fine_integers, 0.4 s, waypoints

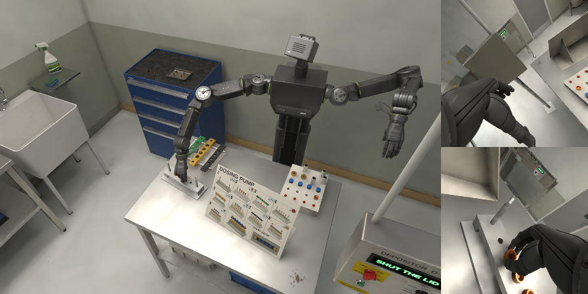R 570 -481 961, 1 0 -100, 97 25 1, 16, tips 12 25 104, 20 54 105, 5 53 105, -8 35 47, -18 35 43. L 392 412 1303, 0 0 -100, -100 0 0, 81, tips 13 10 103, 18 -89 104, 3 -90 105, -11 -90 102, -24 -88 86. Base. Camera 1384 92 2197, -64 -27 -72, -34 94 -5
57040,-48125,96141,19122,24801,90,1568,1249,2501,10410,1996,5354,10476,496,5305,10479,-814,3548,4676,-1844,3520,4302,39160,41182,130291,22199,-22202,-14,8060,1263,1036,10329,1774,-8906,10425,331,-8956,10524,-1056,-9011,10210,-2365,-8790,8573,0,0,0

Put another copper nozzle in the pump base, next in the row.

56994,-48122,95974,19121,24789,80,2170,1238,2158,10424,2013,5772,10496,496,5718,10520,-822,3515,4689,-1808,3486,4335,39156,41192,130291,22196,-22196,-17,8060,1263,1037,10329,1774,-8906,10425,331,-8956,10524,-1056,-9011,10210,-2365,-8789,8573,-12,-10,0
